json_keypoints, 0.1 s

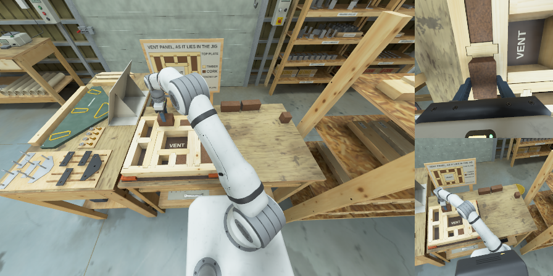R 629 382 138, 0 0 -100, -100 0 0, 56. Base. Head -2 52. Camera -1 147 718, 62 -2 -79, -4 -100 0
{"arm": {"points": [628.5, 382.2, 258.3, 666.4, 382.4, 138.3, 590.7, 382.1, 138.3]}, "base": [0.0, 0.0, 0.000], "head": [-0.037, 0.907]}

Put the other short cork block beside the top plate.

{"arm": {"points": [628.6, 382.6, 254.5, 661.0, 382.8, 134.5, 596.4, 382.5, 134.5]}, "base": [-0.1, 0.0, 0.000], "head": [-0.036, 0.905]}
